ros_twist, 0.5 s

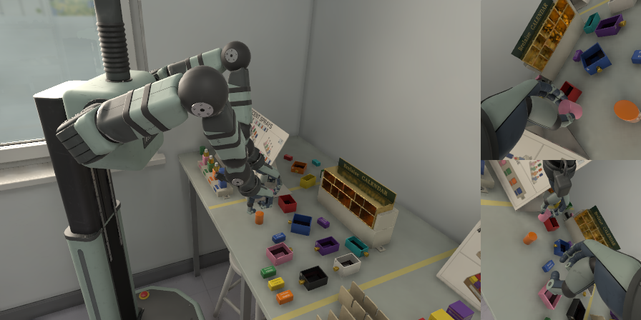R 447 -26 128, -1 -1 -100, 70 72 -1, 12, tips 14 22 91, 14 57 91, 6 37 63, -8 34 56. L 479 160 83, 0 0 -100, -97 -26 0, 23, tips 13 -22 104, 20 -58 105, 5 -57 105, -9 -34 51. Base. Camera 465 -818 708, -9 88 -46, 99 11 2

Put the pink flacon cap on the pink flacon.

right_twist: {linear: {x: 0.000, y: 0.000, z: 0.000}, angular: {x: 0.00, y: 0.00, z: 0.00}}
right_gripper: {position: 0.012}
right_thumb: {thumb_x: 0.000, thumb_y: 0.000, thumb_z: 0.000}
right_index: {index_x: 0.000, index_y: 0.000, index_z: 0.000}
right_middle: {middle_x: 0.000, middle_y: 0.000, middle_z: 0.000}
right_ring: {ring_x: 0.000, ring_y: 0.000, ring_z: 0.000}
left_twist: {linear: {x: -0.001, y: 0.000, z: 0.106}, angular: {x: 0.00, y: 0.00, z: 0.00}}
left_gripper: {position: 0.007}
left_thumb: {thumb_x: 0.000, thumb_y: 0.003, thumb_z: 0.002}
left_index: {index_x: 0.000, index_y: -0.004, index_z: 0.002}
left_middle: {middle_x: 0.002, middle_y: -0.004, middle_z: 0.001}
left_ring: {ring_x: 0.000, ring_y: -0.002, ring_z: -0.006}
cmd_vel: {linear: {x: 0.000, y: 0.000}, angular: {z: 0.000}}
